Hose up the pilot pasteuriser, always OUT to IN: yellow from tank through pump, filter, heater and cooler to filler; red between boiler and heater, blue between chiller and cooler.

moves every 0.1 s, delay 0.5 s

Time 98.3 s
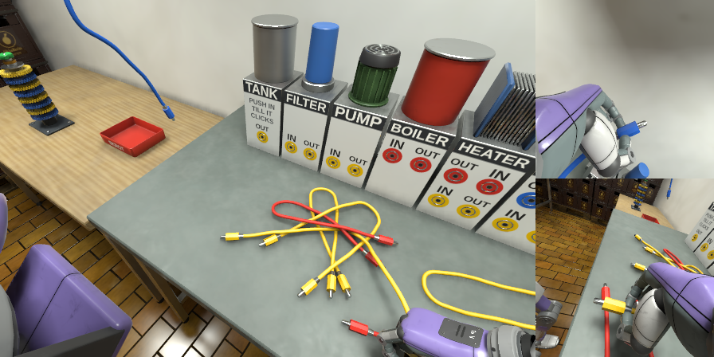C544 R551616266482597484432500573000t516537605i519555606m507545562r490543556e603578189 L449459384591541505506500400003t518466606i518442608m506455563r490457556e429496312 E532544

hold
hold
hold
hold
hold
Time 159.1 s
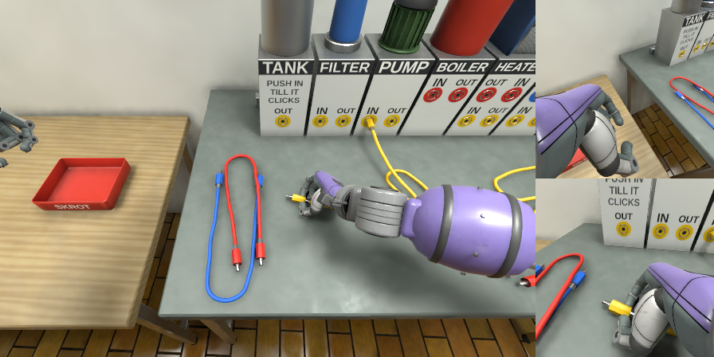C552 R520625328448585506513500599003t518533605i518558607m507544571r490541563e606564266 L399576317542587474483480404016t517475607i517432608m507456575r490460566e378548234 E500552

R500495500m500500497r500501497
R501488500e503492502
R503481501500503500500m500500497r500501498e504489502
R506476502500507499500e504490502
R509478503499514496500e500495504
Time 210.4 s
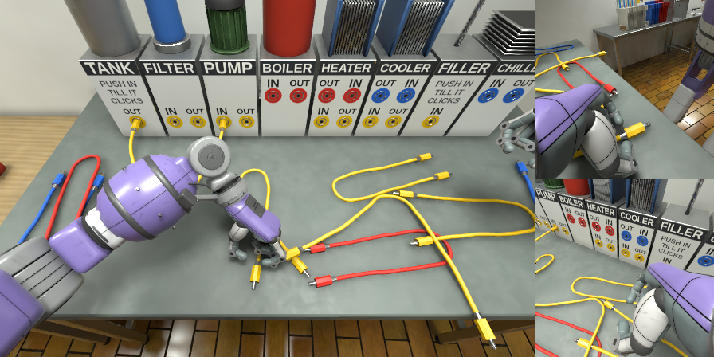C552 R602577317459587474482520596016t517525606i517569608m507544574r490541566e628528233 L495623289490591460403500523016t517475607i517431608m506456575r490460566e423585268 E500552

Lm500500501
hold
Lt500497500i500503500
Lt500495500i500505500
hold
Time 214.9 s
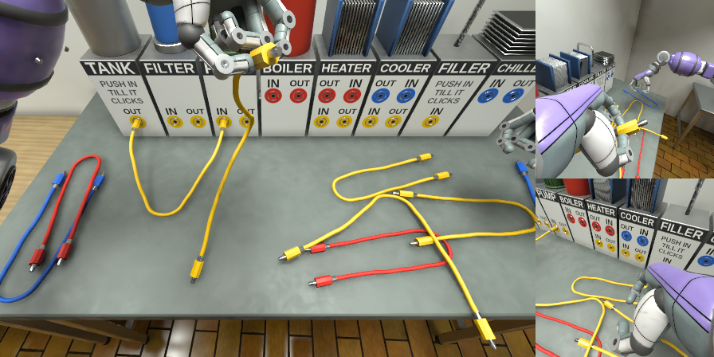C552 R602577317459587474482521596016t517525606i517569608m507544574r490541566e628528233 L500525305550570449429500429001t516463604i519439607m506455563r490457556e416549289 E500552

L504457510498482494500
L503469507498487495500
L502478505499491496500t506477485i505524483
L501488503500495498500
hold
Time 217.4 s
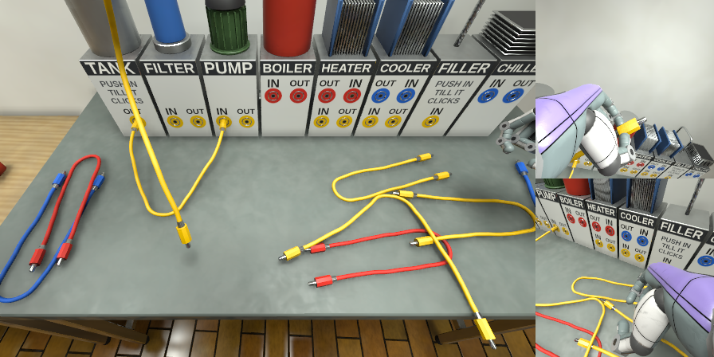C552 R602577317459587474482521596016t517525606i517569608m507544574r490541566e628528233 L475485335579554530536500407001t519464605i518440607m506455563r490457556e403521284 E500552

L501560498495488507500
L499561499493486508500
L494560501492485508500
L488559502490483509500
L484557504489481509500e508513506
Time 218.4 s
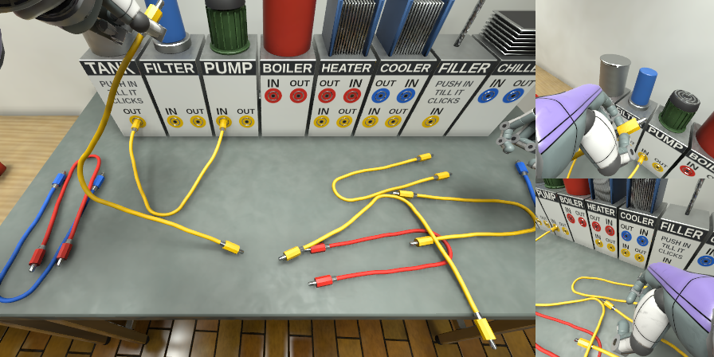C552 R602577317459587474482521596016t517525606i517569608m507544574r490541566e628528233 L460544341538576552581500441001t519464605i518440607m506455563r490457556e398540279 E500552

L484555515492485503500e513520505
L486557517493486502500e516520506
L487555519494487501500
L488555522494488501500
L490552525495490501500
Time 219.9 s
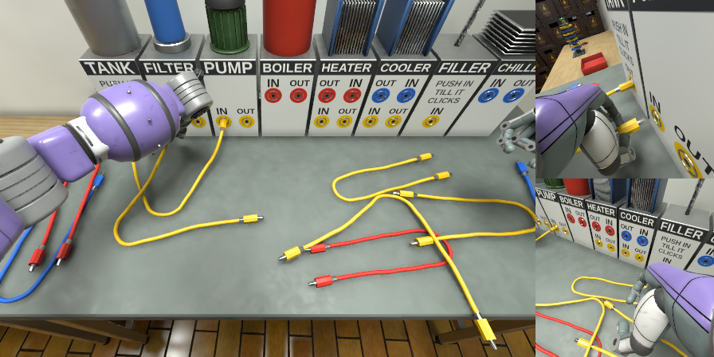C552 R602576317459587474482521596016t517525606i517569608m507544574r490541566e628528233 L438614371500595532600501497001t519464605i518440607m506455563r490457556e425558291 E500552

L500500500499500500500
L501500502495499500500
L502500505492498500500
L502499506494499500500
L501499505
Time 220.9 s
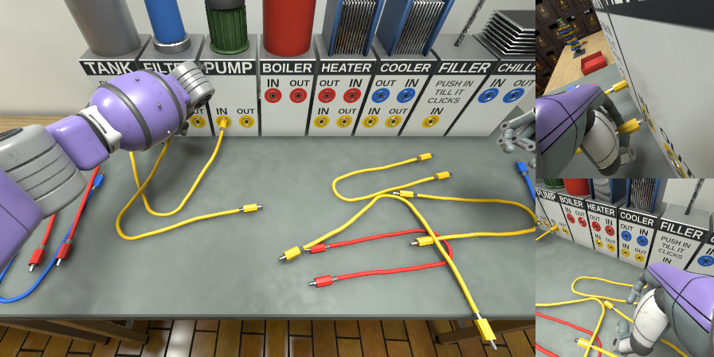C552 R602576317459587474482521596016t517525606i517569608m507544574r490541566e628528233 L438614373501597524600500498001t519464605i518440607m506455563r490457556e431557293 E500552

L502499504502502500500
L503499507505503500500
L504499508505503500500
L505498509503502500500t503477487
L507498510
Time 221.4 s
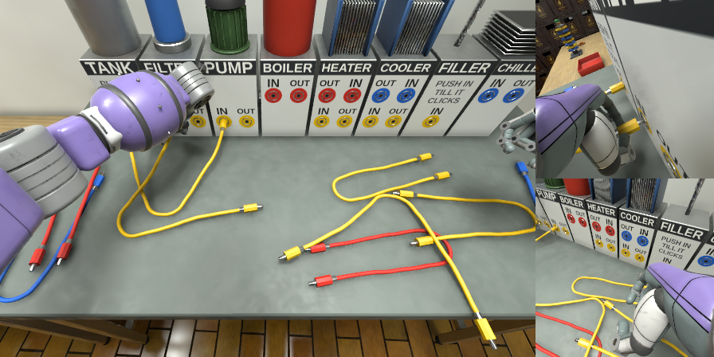C552 R602576317459587474482521596016t517525606i517569608m507544574r490541566e628528233 L438614374501596527600500496001t519464605i518440607m506455563r490457556e431557293 E500552

L508497512
L509497514t503477484i505524483
L510496515
hold
L510497510501503500500
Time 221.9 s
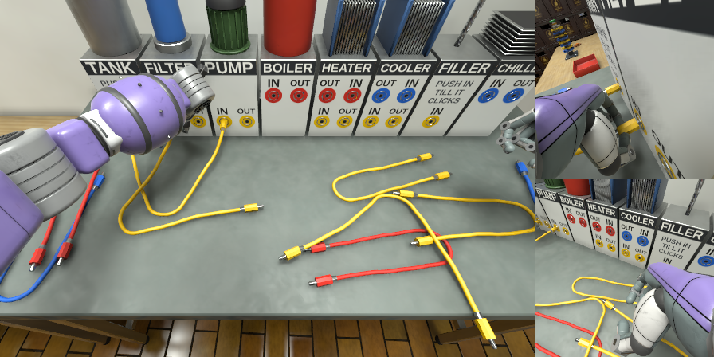C552 R602576317459587474482520596016t517525606i517569608m507544574r490541566e628528233 L439614377501595532600501494001t518463605i518439607m506455563r490457556e431557294 E500552

hold
hold
L504498505
L499499500
L498499498
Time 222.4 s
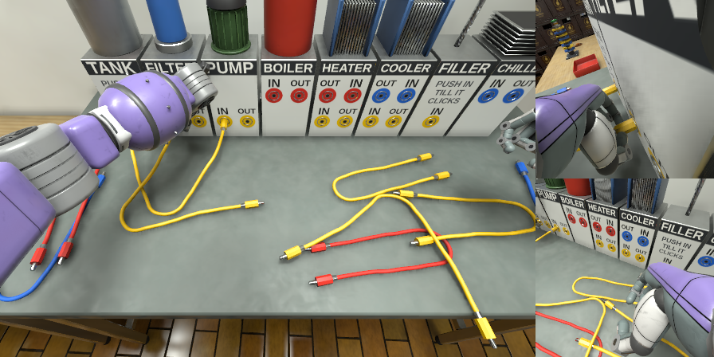C552 R602576317459587474482520596016t517525606i517569608m507544574r490541566e628528233 L440614379501595532600501495000t516461603i518436607m506455563r490457556e434557295 E500552

L498499497499501500500
L499499497
hold
hold
L500500499t502483489i504521488
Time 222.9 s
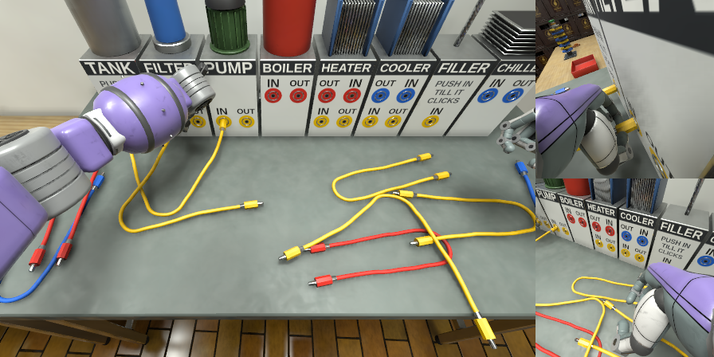C552 R602576317459587474482521596016t517525606i517569608m507544574r490541566e628528233 L439614377502594533600501493000t518461604i518437608m506455563r490457556e430558293 E500552

L500500500t500494497i501508497
L500500500t500501500i501500500
Li501499500
L500500500t500501500i500498500
L500499499t500501500
L500495496t500507501i499495499m500500502r500501502
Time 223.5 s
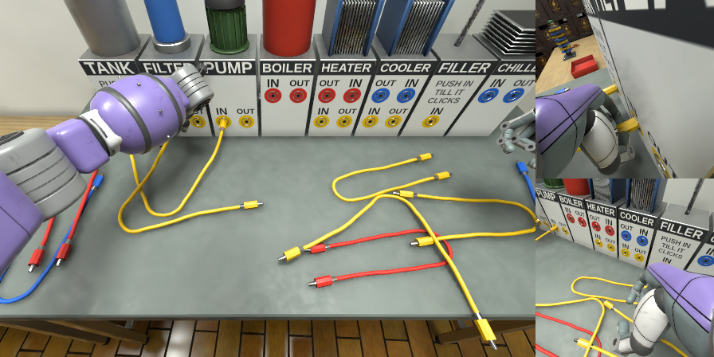C552 R602576317459587474482521596016t517525606i517569608m507544574r490541566e628528233 L439614377502595532600501493001t518462604i518437608m506455563r490457556e431557293 E500552

L500489492t499511501i499494499m500501506r500501505
L500480486t499509501i499496499m500500506r500503506
L500472480t499504501i499501500m500500506r500502506
L499465471m500500505r500501505
L499462463m500501504e468489487
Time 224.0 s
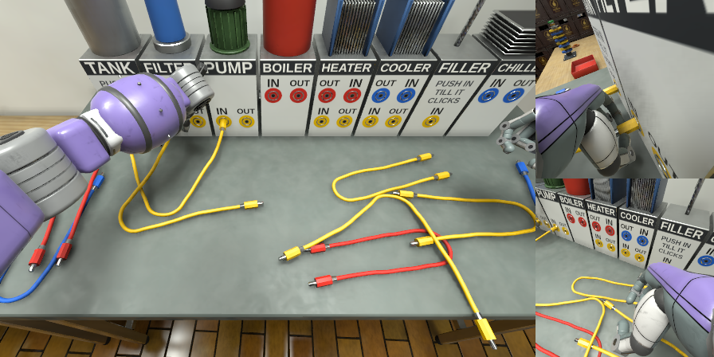C552 R602576317459587474482521596016t517525606i517569608m507544574r490541566e628528233 L439613376502595532600501493007t518466605i518433608m506455563r490457556e430557293 E500552

L499471460m500500503r500500502e471492486
L499486465e479498487
L499497479
L500499494
hold
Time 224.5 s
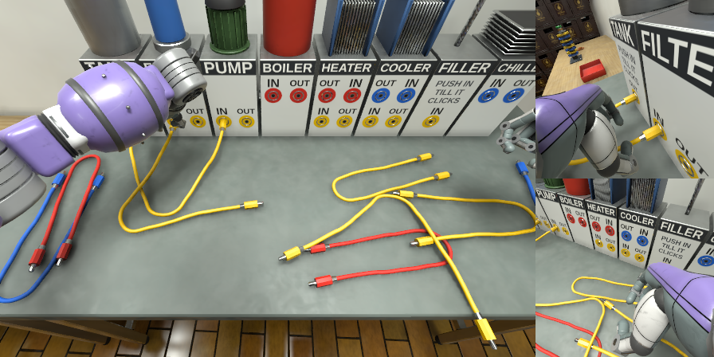C552 R602576317459587474482521596016t517525606i517569608m507544574r490541566e628528233 L439598364502595533600501493016t517475606i517431608m506456573r490460565e416554288 E500552

hold
hold
B502495500
B506487500
B509478501
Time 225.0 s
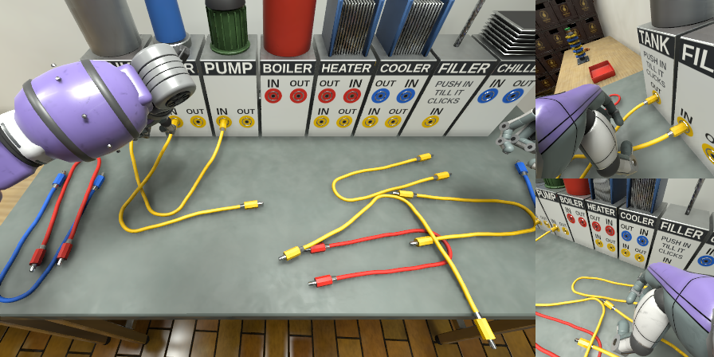C552 R602577317459587474482521596016t517525606i517569608m507544574r490541566e628528233 L439594354502595532600501493016t517474606i517432608m506456574r490460566e410554284 E500552

L503500501 B511474501
B511474501
B508480501
B505488501
hold
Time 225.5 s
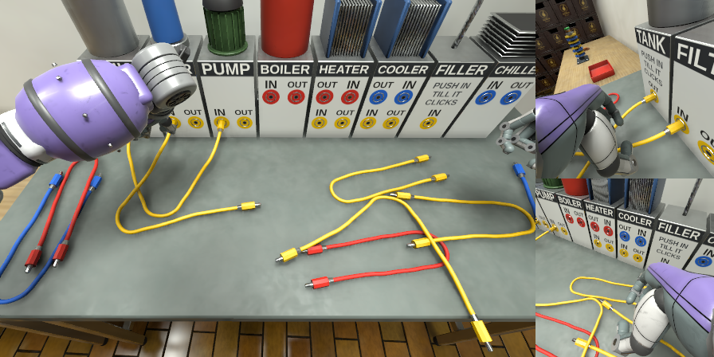C552 R602576317459587474482520596016t517525606i517569608m507544574r490541566e628528233 L439594354502595532600500493016t517474606i517432608m506456574r490460566e411554285 E500552

hold
hold
hold
hold
L507499491499506500500
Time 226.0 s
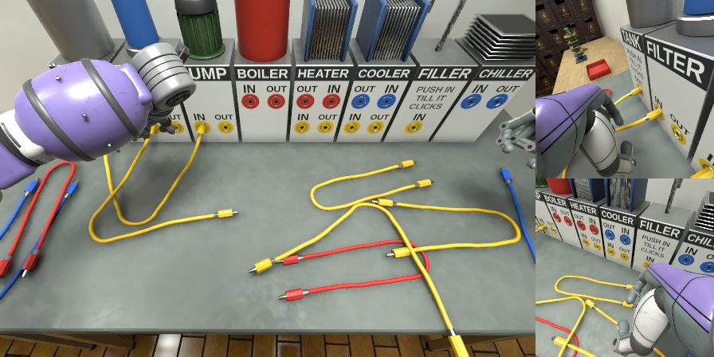C552 R602577317458587474482521596016t517525606i517569608m507544574r490541566e627528233 L438594354502595532600501493016t517474606i517432608m506456574r490460566e410554284 E500552

L514499480498513499500
L518500473497520498500
L521501470495527497500
L521502470494531495500e475494480
L519504473494531493500e474492477
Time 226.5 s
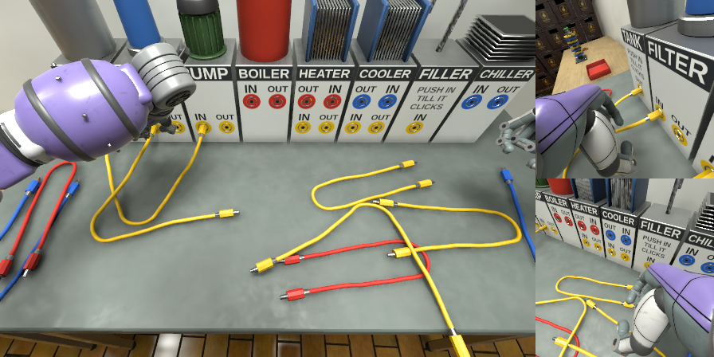C552 R602577317459587474482521596016t517525606i517569608m507544574r490541566e628528233 L440594353503595531599500489016t517474606i517432608m506456574r490460566e409554283 E500552

L517506474497531491500e473493473
L517508475500531490500
L517511475503531490500
L517512476506530489500
L516517478509529490500
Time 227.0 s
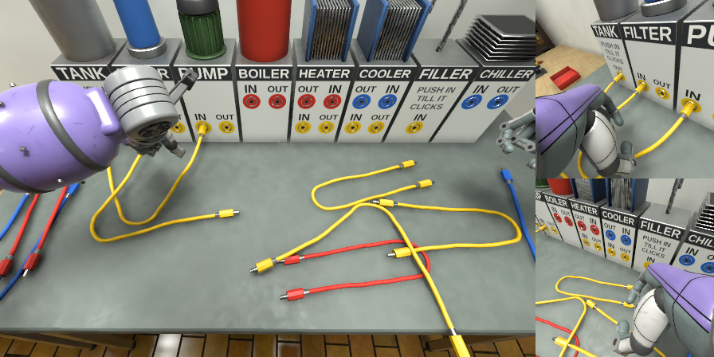C552 R602577317458587474482521596016t517525606i517569608m507544574r490541566e628528233 L451595337522596517583491444016t517474606i517432608m506456574r490460566e398553274 E500552

L516521480511528491500
L516527483511525492500
L515531487510521494500
L513531492508512497500
L509526496504504499500
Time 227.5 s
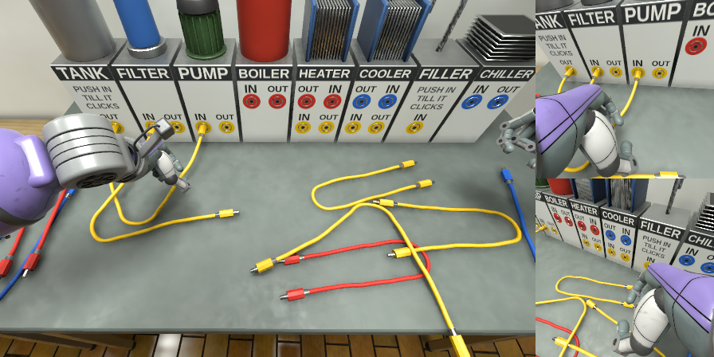C552 R602577317459587474482520596016t517525606i517569608m507544574r490541566e628528233 L461601324544590505538487408016t517474606i517432608m506456574r490460566e386551257 E500552

L505515499
hold
hold
hold
hold
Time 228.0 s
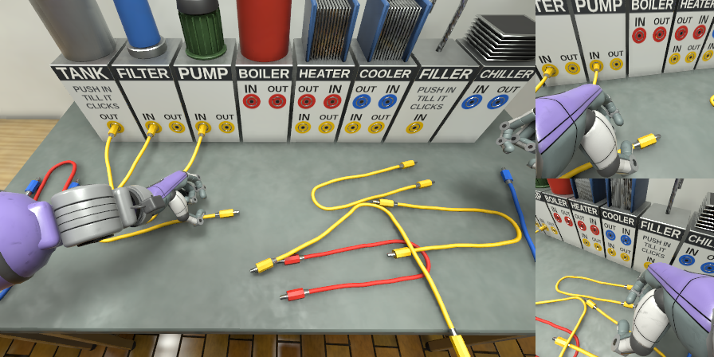C552 R602577317459587474482521596016t517525606i517569608m507544574r490541566e628528233 L469615317553585504508500400016t517474606i517432608m506456574r490460566e385556250 E500552

L513510503500502500500e508509510
L525519505500503500500e516519516
L522519504e515518512
L510514501
L503510500
L500506500
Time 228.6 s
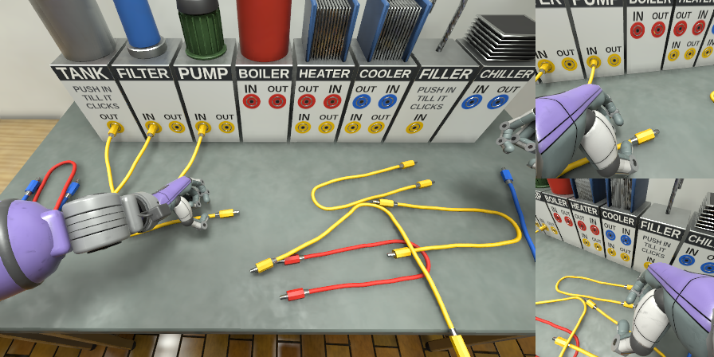C552 R602576317459587474482521596016t517525606i517569608m507544574r490541566e628528233 L471618318553585503507500400016t517474606i517432608m506456574r490460566e387559251 E500552

L500503500
hold
hold
Lt501495500i501505500
hold
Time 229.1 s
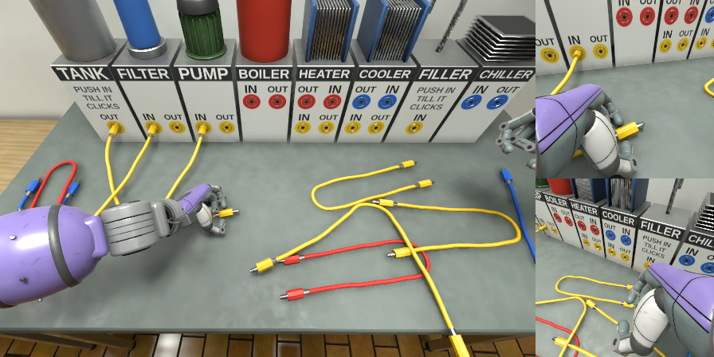C552 R602577317459587474482521596016t517525606i517569608m507544574r490541566e628528233 L477625319553585503505500400016t517474606i517432608m506456574r490460566e391565255 E500552

Lt500496500i500505500
Li500505500
Lt500499500i501505500
Lt500498500i501505500
Lt500501500i500501500
Lt501490495i502511494m500500499r500500499
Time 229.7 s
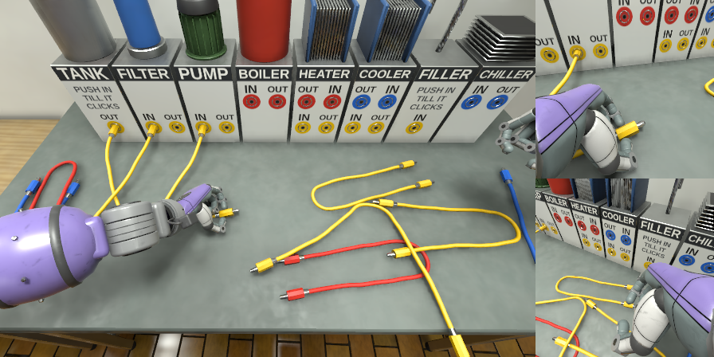C552 R602577317459587474482521596016t517525606i517569608m507544574r490541566e628528233 L477625319553585503505500400009t518470606i518436608m506456573r490460566e391565255 E500552

Lt502479489i504520487m500500497r500500497
Lt504473483i506524481m500500497
Lt503473483i505524482m500500497r500500497
Lm500500497r500500497
Lt503478487i505521486m500500497
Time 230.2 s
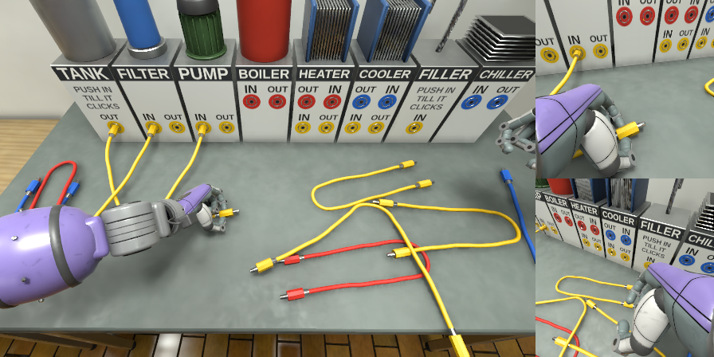C552 R602577317459587474482521596016t517525606i517569608m507544574r490541566e628528233 L477625319553585503505500400005t518469606i519441608m506456573r490460565e391565255 E500552

Lt502482490i504519489m500500497r500499497
Lt502486493i503515492m500500497r500499497
L500497501m500500497
L500491501t502484491i504517489m500500497r500499497
L500483503500499500500
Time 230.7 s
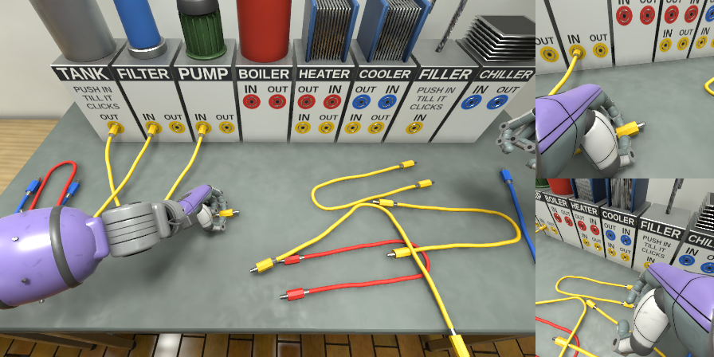C552 R602577317459587474482521596016t517525606i517569608m507544574r490541566e628528233 L477626319553585503505500400002t518466606i519442608m506456568r490460561e391565255 E500552

L500477507501495501500t501488494i503514492m500499498r500499498
L500476511500489502500r500499499
L499479514499482503500
L499482516499477503500e516511516
L500486517499475503500t502485492i504516490e521514520
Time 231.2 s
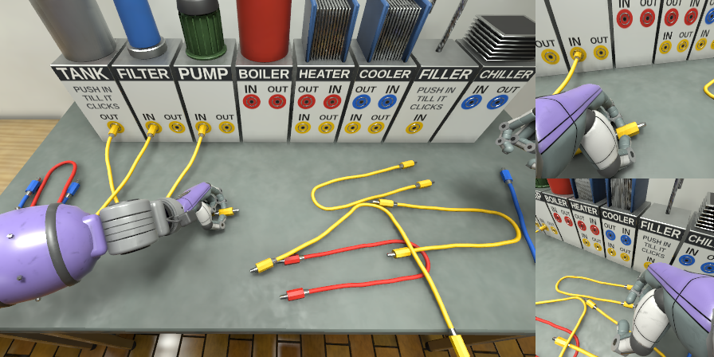C552 R602577317459587474482521596016t517525606i517569608m507544574r490541566e628528233 L477622319553585503506500400003t518466606i518441609m506456563r490458556e391564255 E500552

L500489518499474504500t502482490i504519488e526515523
L499492519498475504500t503480488i505521485
L499493520498475504500t503477486i505523483
L500495520498475503500t504475484i506525481
L500496521498475503500i506525480
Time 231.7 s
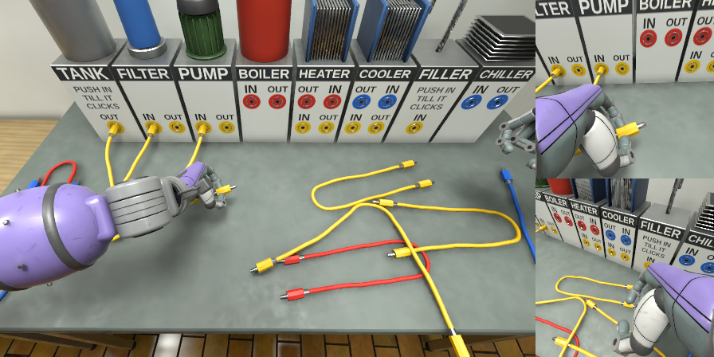C552 R602577317459587474482521596016t517525606i517569608m507544574r490541566e628528233 L477611328545587519539500408004t517467606i518441609m506455562r490457555e397567262 E500552

L500498522497475503500t505475484e538506525
L501499523496474503500t504477486i505524482e540502524
L500500524497475502500e540500522
L500502527497475502500t504481490i505520486
L500506528496476502500t504482490i504519487
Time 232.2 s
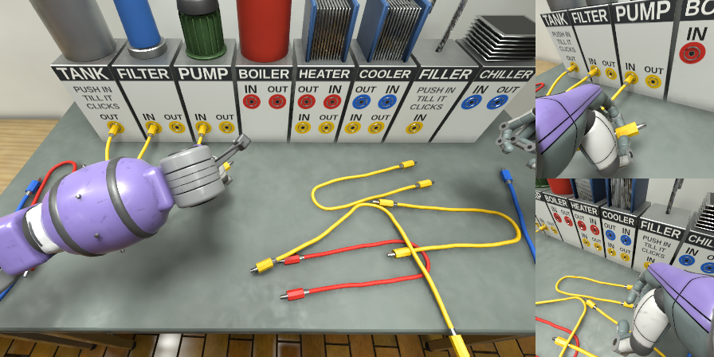C552 R602577317459587474482521596016t517525606i517569608m507544574r490541566e628528233 L475608339528590532576500435003t517466605i518442608m506455562r490457555e414574274 E500552

L500505530497478501500
L500509531498481501500t504479488i505522484
L500511529498487501500t505477486i506524482
L500511523t505475484i506526480
L499508516
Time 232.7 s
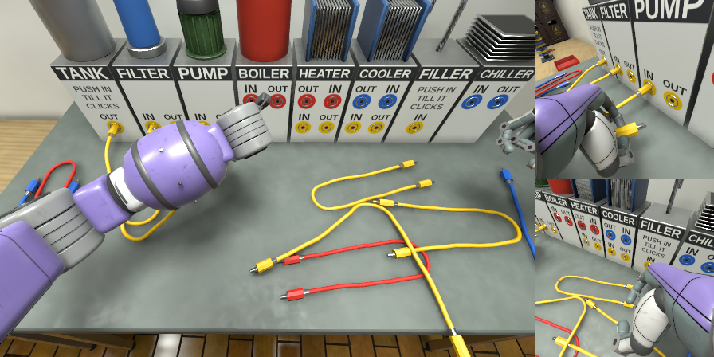C552 R602577317459587474482521596016t517525606i517569608m507544574r490541566e628528233 L474609352508594534597500477003t517466606i518441609m506455562r490457555e436574285 E500552

L499504507
Lt505476485i506524481
Lt504480489i505521485m500500499r500499499
Lt504484492i504518488m500499498
L499500502500497500500t503489495i503514492m500499499
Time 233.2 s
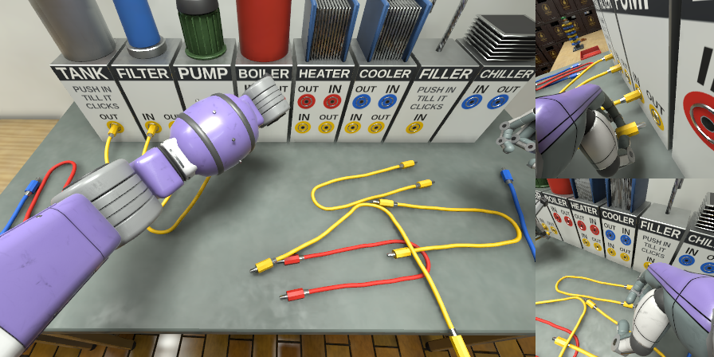C552 R602577317459587474482521596016t517525606i517569608m507544574r490541566e628528233 L474614365501595532600500497003t517466605i518441609m506455562r490457555e452569291 E500552

L499500506500493500500
L500500508500493500500m500501501r500500501
L500501506499496500500
L499500505500499500500
L500500505502501500500
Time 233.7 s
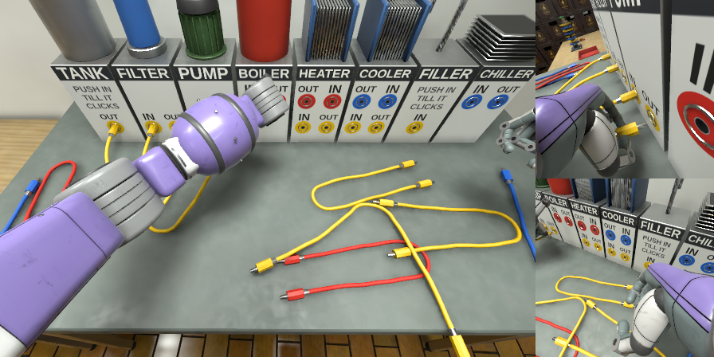C552 R602577317459587474482521596016t517525606i517569608m507544574r490541566e628528233 L474614366500595532600500498004t517466606i518441609m506454561r490456554e453568291 E500552

L500500505
Lt504485493i504517489m500500501
Lt504483491i504519487r500501500
Lt505480489i505521485
Lt505478487i505523482
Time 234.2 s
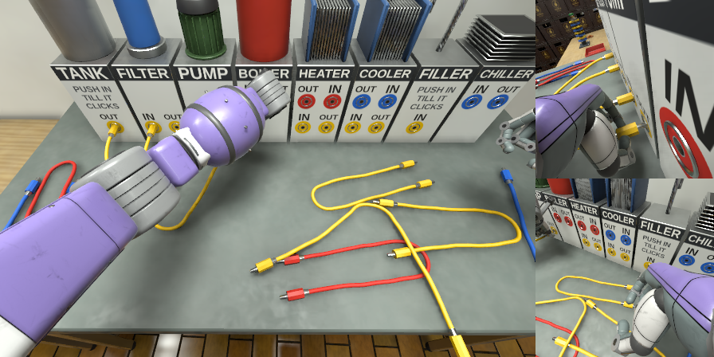C552 R602577317459587474482521596016t517525606i517569608m507544574r490541566e628528233 L474614369498595533600500504003t517466606i518441609m506455561r490456555e458565293 E500552

L500500502t506475484i506526479
L501500500499499500500
L501500497498499500500
L500499496
L499500495t505477486i506524481
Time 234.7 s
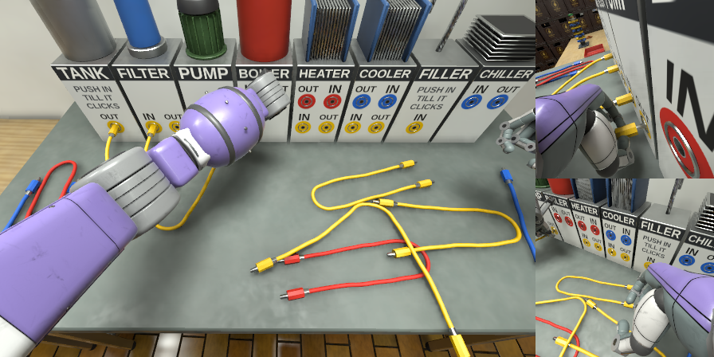C552 R602576317459587474482520596016t517525606i517569608m507544574r490541566e628528233 L473614370498594533600500504003t516466605i518441608m506455562r490457555e458565293 E500552

Lt504480490i504521485m500500499r500499499
Lt504485492i504518488m500499498
Lt503489495i503514491
Lm500500501
Lr500500501
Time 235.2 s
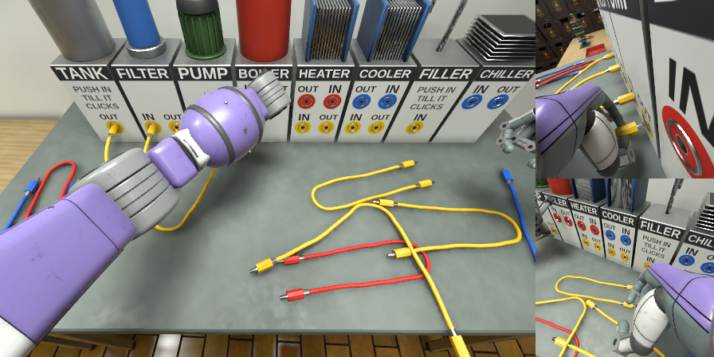C552 R602577317459587474482521596016t517525606i517569608m507544574r490541566e628528233 L473614368498595532600501504003t517466605i518441608m506455562r490457555e457566292 E500552

hold
hold
hold
hold
hold
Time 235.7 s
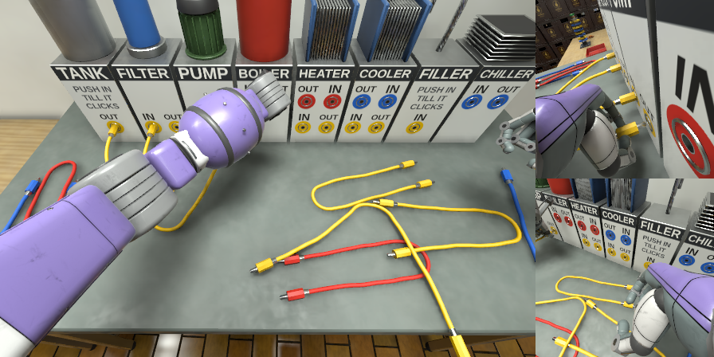C552 R602577317459587474482521596016t517525606i517569608m507544574r490541566e628528233 L473614368498595532600501504004t518466606i518441609m506455562r490456555e457566292 E500552

L500500500500501500500
L499501500499502500500
L499501502
L500500504
L500499506501501500500
L500500506
Lt503487494i503515490r500501500
L500500503501500499500t504484492i504518488
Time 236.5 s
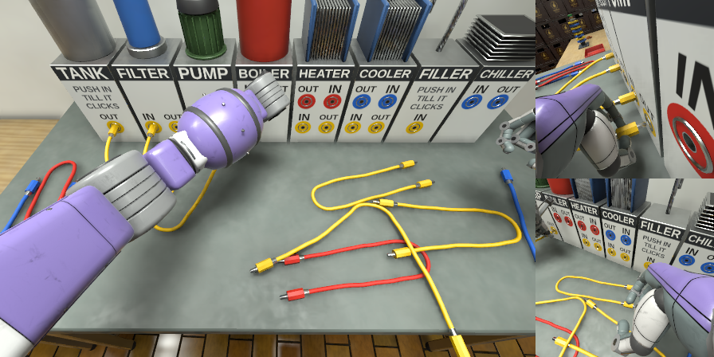C552 R602577317459587474482521596016t517525606i517569608m507544574r490541566e628528233 L473615368499595531600501503004t518467606i518441608m506455562r490456555e456566292 E500552

Lt504481491i504520486
Lt505479489i504522484
Lt506477487i506524482
Lt506475485i506525480
L500500501499500500500
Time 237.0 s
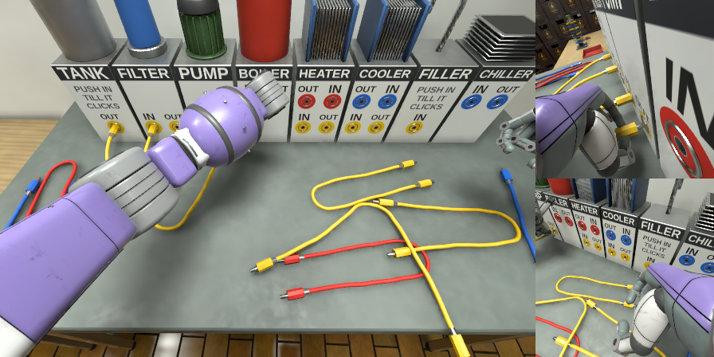C552 R602576317459587474482520596016t517525606i517569608m507544574r490541566e628528233 L473614370499595532600500502003t517466605i519441608m506455562r490457555e457566293 E500552

L500500498e499497502
L500500496499499500500e497498501
L500500495t505476486i506524482
L500500496t505480490i505521486m500500499r500499499
Lt504485493i504517489m500499498
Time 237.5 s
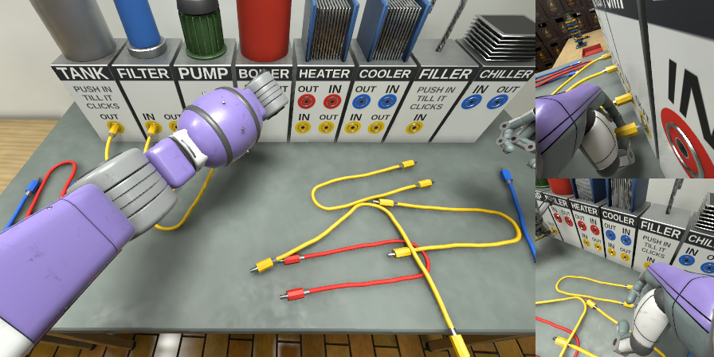C552 R602577317459587474482520596016t517525606i517569608m507544574r490541566e628528233 L473614370500595532600500502003t517466605i518442608m506455562r490457555e457566293 E500552

Lt503488495i503514492m500500499
Lt503488495
Lm500501501r500500501
hold
hold
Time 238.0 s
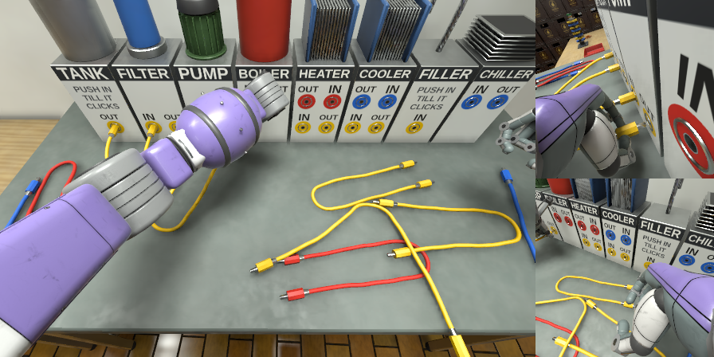C552 R602577317459587474482521596016t517525606i517569608m507544574r490541566e628528233 L473614368499595531600500502004t518466606i518442608m506454561r490456555e455566293 E500552

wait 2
L501499500500502500500
L501498501499503500500
L500499503t503485492i504516489m500500501r500501500
L501499505t503482490i504518487
L501500505t502486493i503515490
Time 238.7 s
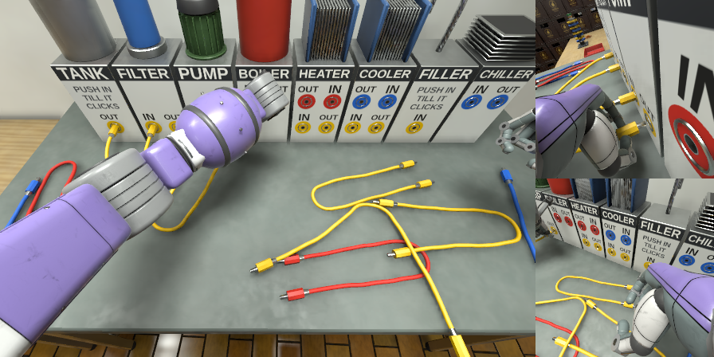C552 R602577317459587474482521596016t517525606i517569608m507544574r490541566e628528233 L473614368499595531600500502004t519467606i518442609m506455562r490456556e455566293 E500552

L500500505501500500500t502488495i503513492
Li502514492
Lt503485493i503516490
Lt503482491i504519487
Lt503480489i503521485
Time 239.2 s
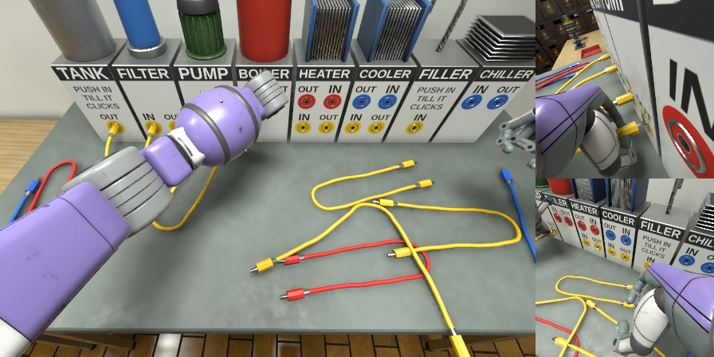C552 R602577317459587474482521596016t517525606i517569608m507544574r490541566e628528233 L474614369500595530600500500003t519467606i518442608m506455563r490457556e456565293 E500552

Lt504477487i505522483
L500499502501501500500t504475485i506524481
L501500504503502500500t504474484i506525480
L503500507504503500500
L504499509504503500500t505475484
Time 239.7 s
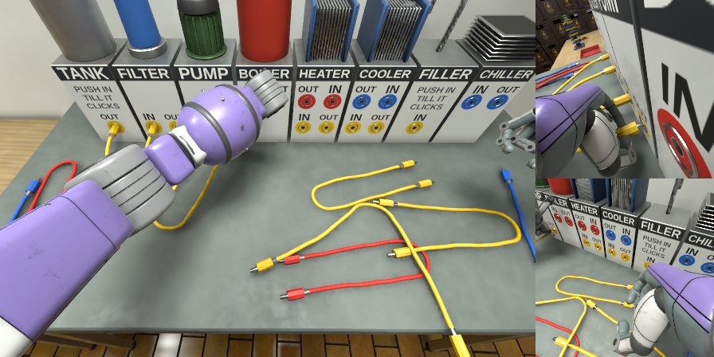C552 R602577317459587474482521596016t517525606i517569608m507544574r490541566e628528233 L474614370500595531600500500003t518467606i518442608m506455563r490457556e456565293 E500552

L505498510503502500500
L507498510
L508497512
L509497514t503476484
L509496515
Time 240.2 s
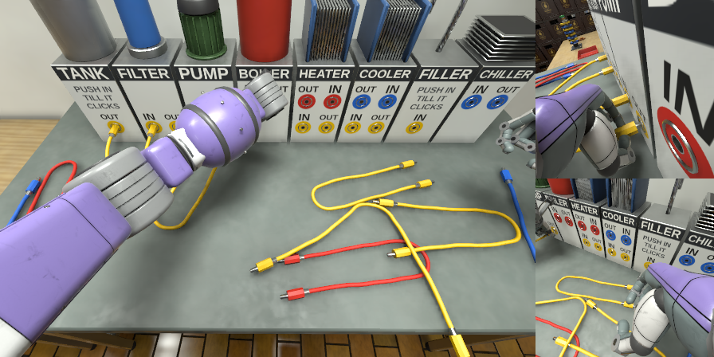C552 R602577317459587474482520596016t517525606i517569608m507544574r490541566e628528233 L474614372501594535600500497002t518465605i518441608m506455563r490457556e456566293 E500552

L508496513t504479486
hold
hold
hold
L502498505
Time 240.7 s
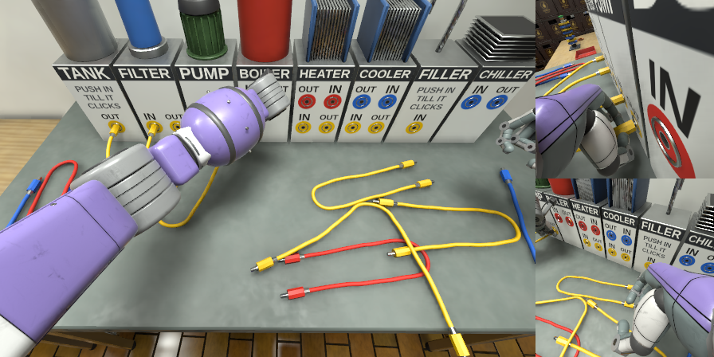C552 R602576317459587474482520596016t517525606i517569608m507544574r490541566e628528234 L475614375501593536600500497001t516462603i518437609m506455563r490457556e460564295 E500552

L497499500
L496499498
L496499497
hold
hold
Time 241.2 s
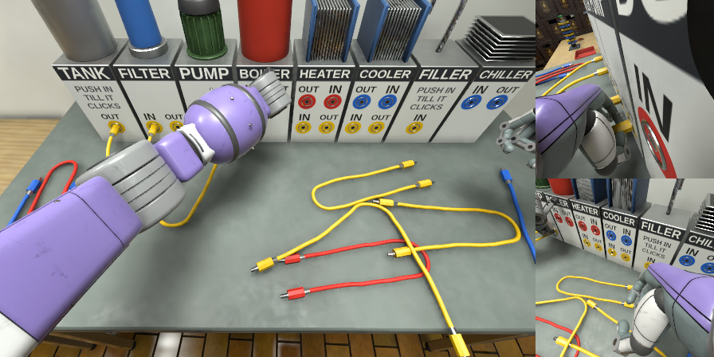C552 R602576317459587474482520596016t517525606i517569608m507544574r490541566e628528233 L475614375501593537600500497000t515461603i517436609m506455563r490457556e459564294 E500552

L498499498
hold
hold
L499500499t503483490i505523486
L501500500t501494497i502509496
Lt500501500i500499500
